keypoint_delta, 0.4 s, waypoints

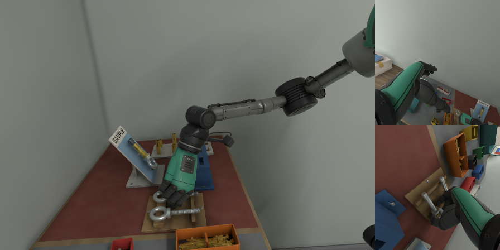R -70 368 509, -54 78 33, 3 41 -91, 21, tips 15 21 124, 15 72 125, 6 44 75, -10 40 66, -21 39 59. L 128 -171 146, -53 60 60, 78 8 62, 96, tips 15 12 123, 21 -106 124, 4 -106 125, -13 -107 122, -28 -104 102. Base. Camera 398, -2 33 94, 100 7 0

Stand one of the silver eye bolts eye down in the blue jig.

R500501500500502493500496508t501506500i500494500m500500500r500500500l500500500 L500500500 B500500500
